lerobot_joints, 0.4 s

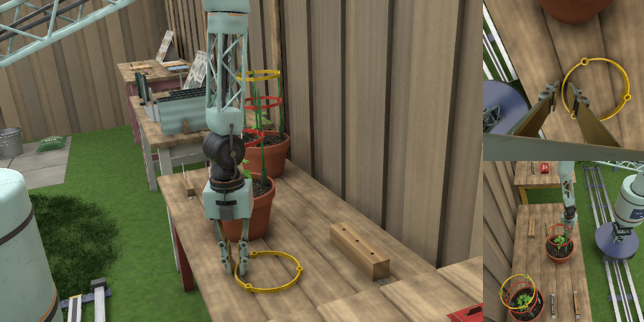R joints 80 65 124 1 -8 125, 127 -576 26, 0 0 -100, -44 -90 0, 21. Torso joints 149. Base. Camera -845 -318 699, 90 -28 -35, -32 -94 -8
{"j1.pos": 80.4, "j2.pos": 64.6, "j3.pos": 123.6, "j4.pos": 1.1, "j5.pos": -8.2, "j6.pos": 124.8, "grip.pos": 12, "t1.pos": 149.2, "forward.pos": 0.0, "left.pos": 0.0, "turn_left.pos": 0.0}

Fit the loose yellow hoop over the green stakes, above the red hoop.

{"j1.pos": 80.3, "j2.pos": 64.6, "j3.pos": 123.6, "j4.pos": 1.0, "j5.pos": -8.2, "j6.pos": 124.9, "grip.pos": 0, "t1.pos": 149.2, "forward.pos": 0.0, "left.pos": 0.0, "turn_left.pos": 0.0}
